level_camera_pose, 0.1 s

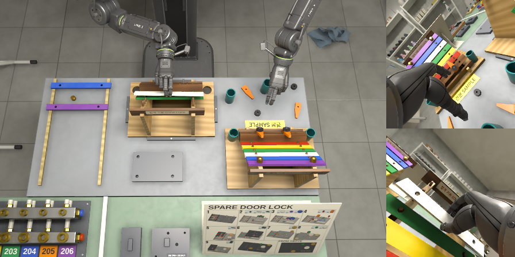R -80 1062 516, 1 73 -68, 0 -68 -73, 21, tips 13 19 106, 17 52 105, 3 53 105, -8 34 56, -17 33 50. L 290 1095 538, 0 100 -10, 19 10 98, 81, tips 13 11 103, 20 -89 104, 6 -90 105, -8 -33 56, -18 -33 50. Base. Camera 1246, 0 94 34, 100 0 0
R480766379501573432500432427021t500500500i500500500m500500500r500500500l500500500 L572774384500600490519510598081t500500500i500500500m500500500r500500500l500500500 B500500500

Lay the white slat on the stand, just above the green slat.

R480766379501575434501434425006t501508499i500494498m500498500
